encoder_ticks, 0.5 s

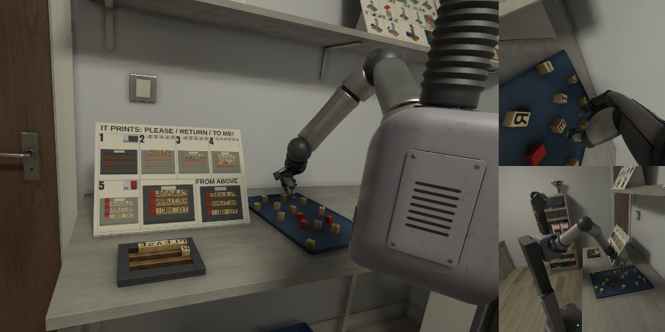R joints 155 45 -20 115 57 43 -83, 396 -461 73, -22 -26 -94, 78 -63 0, 16, tips 12 20 104, 13 60 105, 5 37 62, -8 34 55. Torso joints 822. Base. Camera 74 439 379, 46 -86 -23, -86 -49 10
3816,2559,1817,3361,2692,2532,1102,16,12,20,104,13,60,105,5,37,62,-8,34,55,822,0,0,2048

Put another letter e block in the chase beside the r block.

3751,2631,1833,3334,2596,2551,1155,18,12,18,104,13,60,105,5,36,62,-8,34,55,821,0,0,2048
